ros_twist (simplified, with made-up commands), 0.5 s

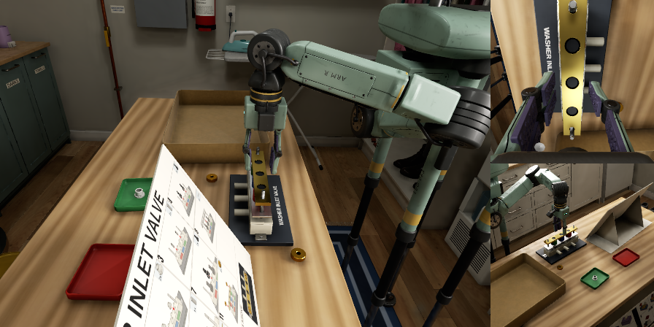R 574 231 1013, 0 0 -100, 100 0 0, 44. Base. Camera 638 844 1383, -4 -85 -52, -100 2 4

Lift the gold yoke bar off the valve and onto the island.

twist: {linear: {x: 0.000, y: -0.001, z: -0.036}, angular: {x: 0.00, y: 0.00, z: 0.00}}
gripper: {position: 0.044}
cmd_vel: {linear: {x: 0.000, y: 0.000}, angular: {z: 0.000}}
